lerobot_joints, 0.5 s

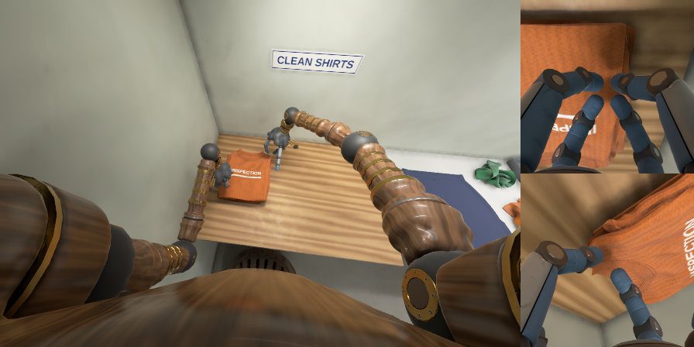R joints 12 64 -96 44 96 -64 -75, 774 -9 932, -14 31 -94, -19 93 33, 20, tips 0 -20 179, 146 0 157, 0 20 179, -146 0 158. L joints 85 8 -89 108 8 -108 -41, 535 259 932, 0 0 -100, -68 73 0, 19, tips 0 19 179, 20 0 179, 0 -20 178, -20 0 179. Torso joints 593. Base. Head 5 60. Camera 105 7 1820, 49 4 -87, 9 -100 0
{"right_j1.pos": 12.3, "right_j2.pos": 64.0, "right_j3.pos": -96.3, "right_j4.pos": 44.1, "right_j5.pos": 96.4, "right_j6.pos": -64.5, "right_j7.pos": -74.9, "right_grip.pos": 10, "right_thumb_x.pos": 0.0, "right_thumb_y.pos": -20.2, "right_thumb_z.pos": 179.0, "right_index_x.pos": 146.2, "right_index_y.pos": 0.0, "right_index_z.pos": 157.5, "right_middle_x.pos": -0.2, "right_middle_y.pos": 19.7, "right_middle_z.pos": 178.8, "right_ring_x.pos": -145.5, "right_ring_y.pos": 0.0, "right_ring_z.pos": 157.5, "left_j1.pos": 85.1, "left_j2.pos": 7.6, "left_j3.pos": -88.9, "left_j4.pos": 108.2, "left_j5.pos": 8.1, "left_j6.pos": -107.9, "left_j7.pos": -40.8, "left_grip.pos": 10, "left_thumb_x.pos": 0.0, "left_thumb_y.pos": 19.4, "left_thumb_z.pos": 178.9, "left_index_x.pos": 19.7, "left_index_y.pos": 0.1, "left_index_z.pos": 178.9, "left_middle_x.pos": 0.2, "left_middle_y.pos": -19.6, "left_middle_z.pos": 178.5, "left_ring_x.pos": -19.6, "left_ring_y.pos": 0.0, "left_ring_z.pos": 178.7, "t1.pos": 592.9, "forward.pos": 0.0, "left.pos": 0.0, "turn_left.pos": 0.0, "pan.pos": 4.9, "tilt.pos": 60.0}

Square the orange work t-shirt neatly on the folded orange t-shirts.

{"right_j1.pos": 12.9, "right_j2.pos": 63.9, "right_j3.pos": -96.3, "right_j4.pos": 44.5, "right_j5.pos": 96.4, "right_j6.pos": -64.5, "right_j7.pos": -75.2, "right_grip.pos": 10, "right_thumb_x.pos": 0.0, "right_thumb_y.pos": -20.8, "right_thumb_z.pos": 178.7, "right_index_x.pos": 145.5, "right_index_y.pos": 0.0, "right_index_z.pos": 157.5, "right_middle_x.pos": -0.2, "right_middle_y.pos": 19.5, "right_middle_z.pos": 178.8, "right_ring_x.pos": -145.5, "right_ring_y.pos": 0.0, "right_ring_z.pos": 157.8, "left_j1.pos": 84.6, "left_j2.pos": 7.5, "left_j3.pos": -88.9, "left_j4.pos": 108.5, "left_j5.pos": 7.8, "left_j6.pos": -108.1, "left_j7.pos": -40.3, "left_grip.pos": 10, "left_thumb_x.pos": 0.0, "left_thumb_y.pos": 19.4, "left_thumb_z.pos": 179.1, "left_index_x.pos": 19.8, "left_index_y.pos": 0.0, "left_index_z.pos": 179.0, "left_middle_x.pos": 0.1, "left_middle_y.pos": -20.0, "left_middle_z.pos": 178.7, "left_ring_x.pos": -20.0, "left_ring_y.pos": -0.1, "left_ring_z.pos": 178.9, "t1.pos": 592.9, "forward.pos": 0.0, "left.pos": -23.2, "turn_left.pos": 0.0, "pan.pos": 4.9, "tilt.pos": 60.0}
